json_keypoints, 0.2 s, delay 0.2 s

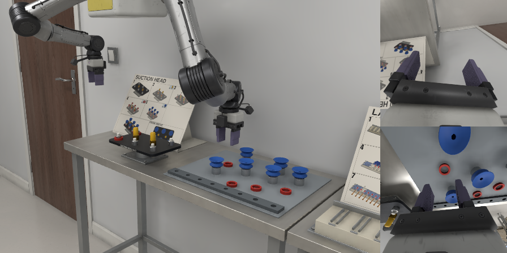R 280 -226 99, 0 0 -100, 30 -96 0, 48. L 25 474 231, 0 0 -100, 0 100 0, 94. Base. Camera -477 -1253 489, 49 83 -26, 86 -50 1
{"right": {"points": [279.6, -225.4, 218.8, 269.5, -192.9, 98.7, 289.7, -258.1, 98.8]}, "left": {"points": [24.9, 474.1, 351.0, 24.9, 531.0, 231.0, 25.0, 417.0, 231.0]}, "base": [0.0, 0.0, 0.000]}

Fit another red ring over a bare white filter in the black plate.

{"right": {"points": [281.4, -228.0, 180.1, 271.4, -195.5, 60.0, 291.7, -260.7, 60.1]}, "left": {"points": [24.5, 474.6, 351.3, 24.4, 531.6, 231.3, 24.4, 417.6, 231.3]}, "base": [0.0, 0.1, 0.000]}
